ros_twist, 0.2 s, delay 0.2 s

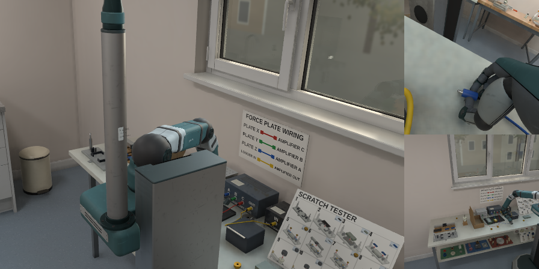R 206 -353 -4, -34 -3 -94, -4 100 -2, 4, tips 18 33 106, 18 60 107, 6 44 74. Base. Camera -866 572 1012, 72 -59 -36, -62 -79 6

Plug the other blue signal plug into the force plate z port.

twist: {linear: {x: 0.000, y: 0.000, z: 0.000}, angular: {x: 0.00, y: 0.00, z: 0.00}}
gripper: {position: 0.000}
thumb: {thumb_x: 0.004, thumb_y: 0.031, thumb_z: -0.015}
index: {index_x: 0.005, index_y: -0.030, index_z: -0.010}
middle: {middle_x: 0.000, middle_y: 0.001, middle_z: -0.012}
cmd_vel: {linear: {x: 0.000, y: 0.000}, angular: {z: 0.00}}
